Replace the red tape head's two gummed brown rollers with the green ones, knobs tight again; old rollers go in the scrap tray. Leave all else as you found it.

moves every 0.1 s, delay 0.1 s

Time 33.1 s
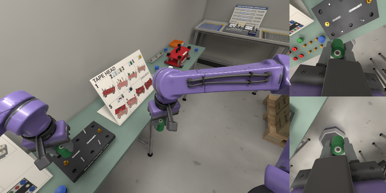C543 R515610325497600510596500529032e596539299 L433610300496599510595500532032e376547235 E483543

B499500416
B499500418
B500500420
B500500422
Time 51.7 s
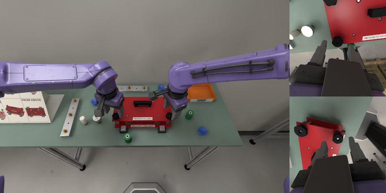C552 R528626325500600500540500408056e589530285 L467626325500600500595500468056e396548288 E500552

hold
hold
hold
hold
R500505500500506500490 L500506500500501500490
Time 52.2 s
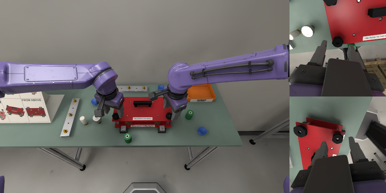C552 R528627325500600500540500408056e589530285 L467627325500600500595500468056e396548288 E500552

R499511500500511500500 L500513500
R499517500500511500500 L500519500
R499520500e495507508 L500520501
R500519500 L500518501
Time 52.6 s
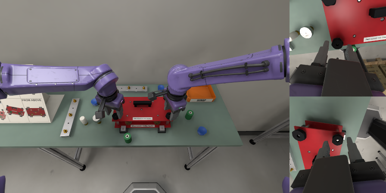C552 R528629325500600500531500405046e587530286 L467630325500600500594500467046e396549289 E500552

R501517500 L500514500
L500509499
R500505500 L500504499
hold
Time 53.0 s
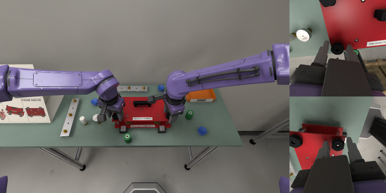C552 R528635325500600500529500404046e586532288 L467635325500600500595500467046e396551290 E500552

hold
R500500500
hold
R500500500500500500460 L500500500500500500460
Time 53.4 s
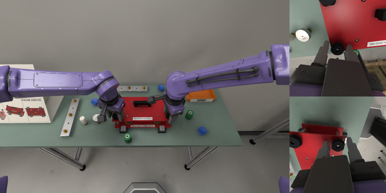C552 R528636325500600500529500404046e586532289 L467635325500600500595500467046e396551290 E500552

R500500500500500500460 L500500500500500500460
R500500500500500500463 L500500500500500500469
hold
R500500500500487500500 L500500500500487500500
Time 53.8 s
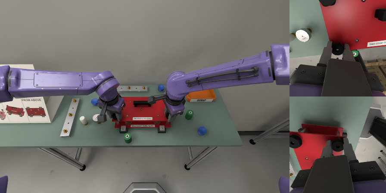C552 R528636325500600500529500404030e586532289 L467635325500600500595500467030e397551290 E500552

R500500500500463500500e514514503 L500500500500463500500
R500500500500441500500 L500500500500441500500
R500500500500429500500e523527506 L500500500500429500500
R500499500500425500500 L500500500500425500500e497509501
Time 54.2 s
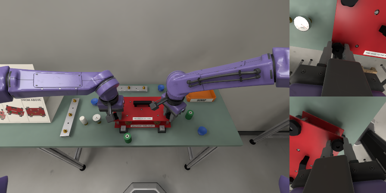C552 R528635325500600500567500426030e589535289 L467635325500600500599500510030e396552290 E500552

R500499500500424500500 L500500500500424500500
R500499500500423500500e518526504 L500500500500423500500
R500499500500423500500 L500500500500423501500
R500499500500423500500e514526503 L500500500500423501500
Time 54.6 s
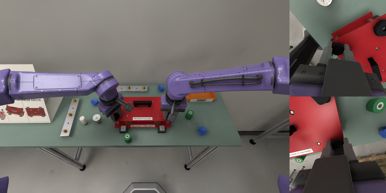C552 R528635325500600500600500505030e596544291 L467635325500600500555500583030e395555290 E500552

R500499500500423500500 L500500500500423501500
R500499500500423500500e511523502 L500500500500423500500
R500499500500423500500 L500500500500423500500e497511501
R500499500500423500500 L500499500500423500500
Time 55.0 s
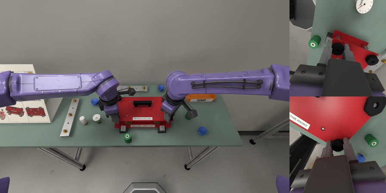C552 R528635325500600500559500581030e600552292 L467635325500600500470500595030e394557290 E500552

R500499500500423500500e508522501 L500499500500423500500
R500499500500423500500 L500499500500423500500
R500499500500423500500e505521501 L500499500500422500500
R500499500500423500500 L500499500500422500500
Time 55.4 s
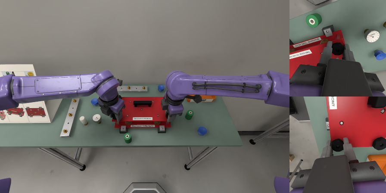C552 R528635325500600500474500597030e603559292 L467635325500600500407500537030e393561290 E500552

R500499500500423500500e503519501 L500499500500423500500
R500499500500423500500 L500499500500423500500
R500499500500423500500e504521500 L500499500500423500500
R500499500500423500500 L500499500500423500500
